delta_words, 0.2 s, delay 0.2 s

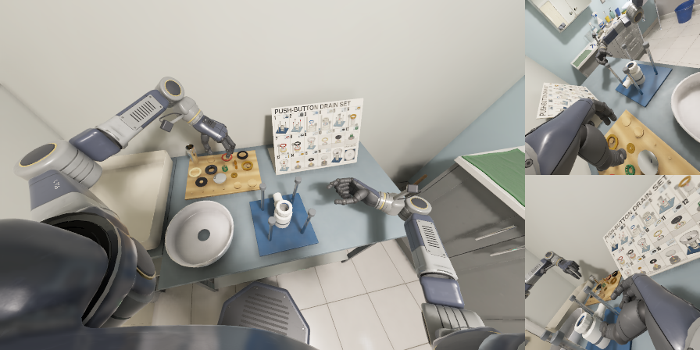R 246 513 322, -97 14 -21, -21 0 98, 28, tips 15 17 124, 15 76 125, 7 44 74, -10 40 66, -22 39 59. L -160 456 463, 0 100 0, -99 0 15, 52, tips 15 -14 125, 24 -80 125, 6 -81 125, -10 -40 66, -22 -39 60. Base. Head 13 52. Camera 664, 0 79 62, 100 0 0

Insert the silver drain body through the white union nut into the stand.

R right 0 close 1t500500501i500500500m500500500r500500500l500500500 L left 89 down 31 away 68 ccw 33t500500500i500500500m500500500r500500499l501500499 B500500500
